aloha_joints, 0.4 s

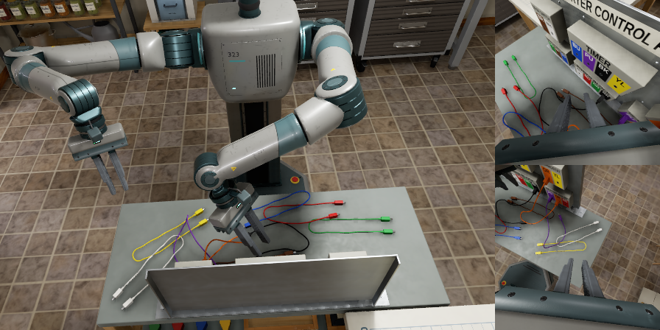R joints 118 73 -101 122 97 -84 30, 527 -384 226, 29 10 -95, 34 -94 0, 22. L joints 105 -3 -110 79 87 -93 133, 672 -17 129, 30 41 -86, 81 -58 0, 32. Torso joints 687. Base. Camera 1130 -25 1002, -64 -1 -77, 4 100 -5
[1.835, -0.048, -1.926, 1.383, 1.515, -1.632, 2.329, 0.25, 2.067, 1.275, -1.760, 2.133, 1.687, -1.463, 0.517, 0.17, 0.687, 0.000, 0.000, 0.000]

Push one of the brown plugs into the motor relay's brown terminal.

[1.767, 0.010, -1.936, 1.324, 1.577, -1.682, 2.554, 0.25, 2.067, 1.275, -1.760, 2.133, 1.687, -1.463, 0.516, 0.17, 0.687, 0.000, 0.000, 0.000]
